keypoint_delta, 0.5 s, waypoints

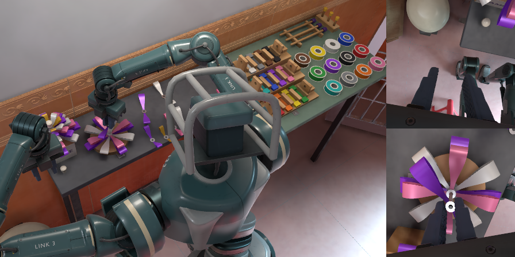R -163 1072 818, 0 100 0, 88 0 -48, 13. L -299 994 575, 0 100 1, 82 0 57, 35. Base. Camera 1943, 9 79 60, 99 -11 0

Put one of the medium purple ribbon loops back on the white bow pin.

R500515500504500498496500502 B500500500
